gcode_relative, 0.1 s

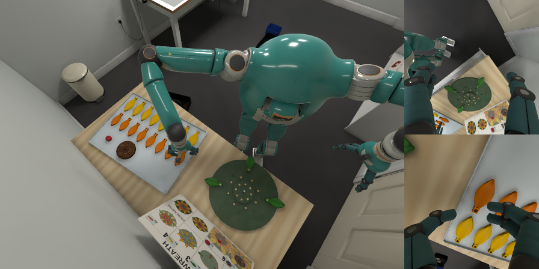R 373 -396 845, 0 0 -100, 19 -98 0, 50, tips 0 -34 131, 12 33 132, -12 33 132. L 359 223 1058, 0 1 -100, 93 36 0, 126, tips 0 75 145, 12 -74 147, -12 -74 147. Base. Camera 640 -198 1711, -40 -14 -90, -24 97 -5

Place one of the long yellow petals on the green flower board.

T1 G91 G1 X-13.0 Y-21.7 Z-0.2 A-0.1 B0.2 C-11.5 S49.8
